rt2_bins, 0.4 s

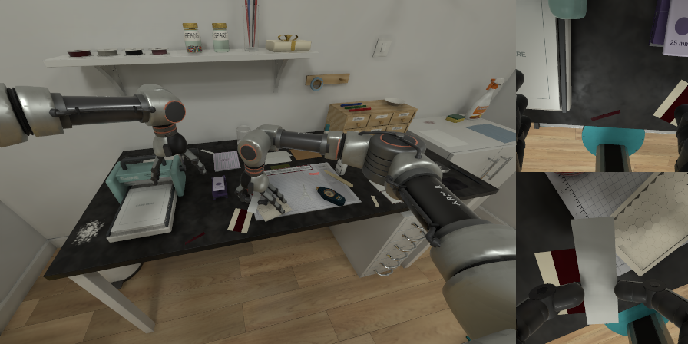R 592 -106 61, 0 0 -100, -43 -90 0, 23, tips 0 -23 129, 23 101 129, 0 18 131, -23 101 131. L 666 130 179, 0 0 -100, 0 -100 0, 126, tips 0 76 145, 23 -74 147, 0 -74 147, -23 -74 147. Camera 134 -18 571, 77 -17 -62, -21 -98 0

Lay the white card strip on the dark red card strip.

0 122 135 128 127 127 134 212 128 128 128 128 128 128 128 128 128 128 128 128 128 128 128 128 128 128 0 128 128 128 128 128 128 128 128 128 128 128 128
